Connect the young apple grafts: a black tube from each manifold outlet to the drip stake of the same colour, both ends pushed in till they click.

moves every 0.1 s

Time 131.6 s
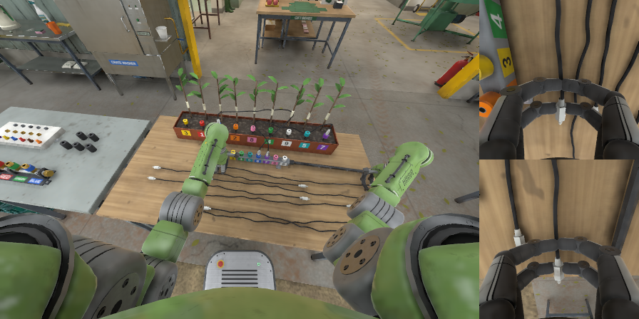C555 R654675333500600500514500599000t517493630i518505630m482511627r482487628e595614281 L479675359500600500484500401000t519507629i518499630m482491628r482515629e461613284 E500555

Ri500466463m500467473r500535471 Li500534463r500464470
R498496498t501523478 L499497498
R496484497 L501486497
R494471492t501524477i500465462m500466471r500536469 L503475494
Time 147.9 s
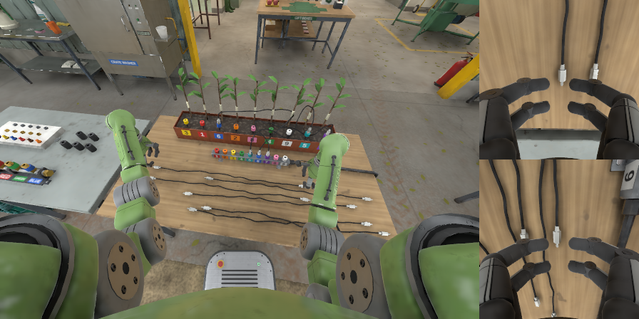C555 R579666335500600500516500599025t518480630i518520631m482520631r482480631e558624264 L392665364501600500485500401024t518520630i518480630m482480630r482520631e426614296 E500555

R481527499500502500500 L511510496500500501500
R485529500 L512511495
R492525500 L512513495
R497519500 L512515496
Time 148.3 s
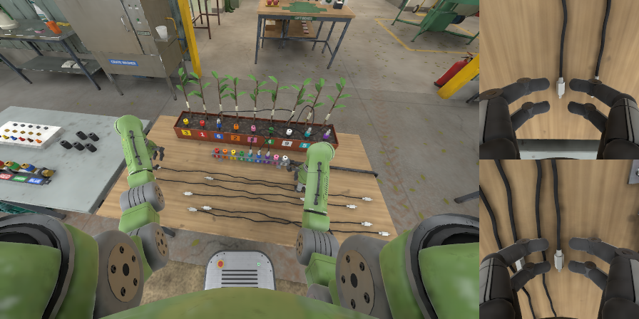C555 R574677335500600500517500599025t518480630i518520631m482520631r482480631e556628261 L397670362500600500485500401024t518520630i518480630m482480630r482520631e429618293 E500555

R500511501501498500500 L509515497
R501506503501497500500 L505516497
R502502504500496500500 L502517498
R501501503500497500500 L501518499
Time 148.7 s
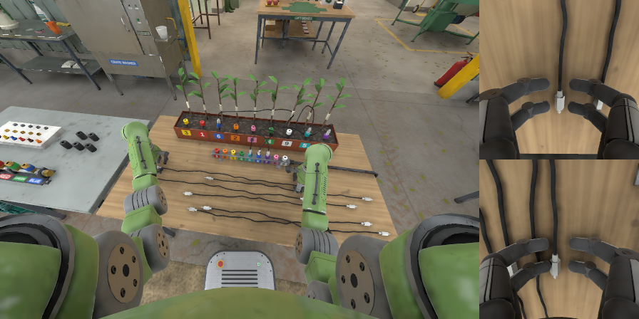C555 R574680337500600500513500599025t518480630i518520631m482520631r482480631e556630262 L399678362500600500485500401024t518520630i518480630m482480630r482520631e431621292 E500555

R500503502 L500516499
R500507500 L500513499
R501508499 L501508499
R501506499 L501506498
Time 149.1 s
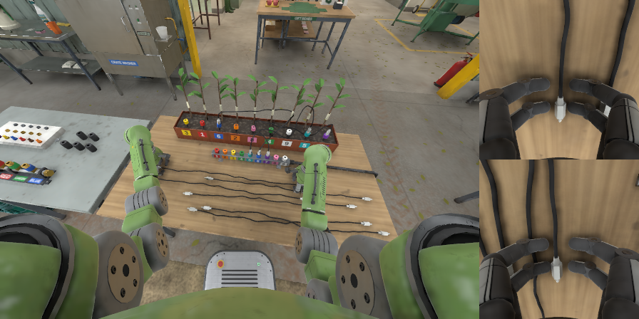C555 R574682338500600501512499599025t518480630i518520630m482520630r482480630e556631263 L399682363500600501485501401023t518520630i518480630m482480630r482520630e431622292 E500555

R501506499
Rt500504500i500495500m500495500r500504500 Lt500496501i500504501m500504501r500496501
hold
Li500504501m500504501r500496501
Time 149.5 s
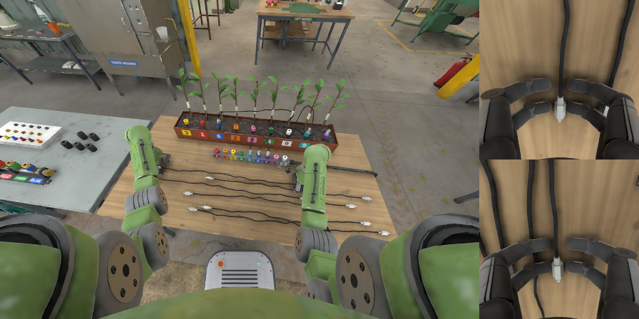C555 R574682338500600501512499599019t518482630i518516630m482516630r482482630e556631264 L399681363500600501485501401017t518516630i518483630m482483630r482517630e431622293 E500555

Rt500503501i500496501m500496501r500504501 Lt500498501i500504501m500505501r500496501
Rt500503501i500496501m500496501r500504501 Lt500498500i500504500m500505500r500496500
Rt500503501i500496501m500495501r500504501 Li500505500m500505500r500495500
Rt500504500i500495500m500495500r500505500 Lt500497500i500505500m500499500r500500501
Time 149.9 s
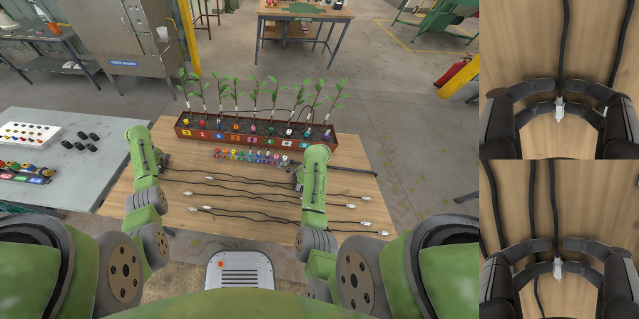C555 R574681338500600501512499599012t518484631i518512631m482513631r482483631e556630264 L399681363499600501485501401011t518514630i518487630m482486630r482515630e431622293 E500555

Rt500504500i500495500m500501500r500500501 Lt500497501i500504501
Rt500504500i500495500m500501500r500499500 Lt500497501i500504501
Rt500504500i500495500 Lt500497501i500504501r500501501
Rt500504500i500495500 Lt500497501i500504501
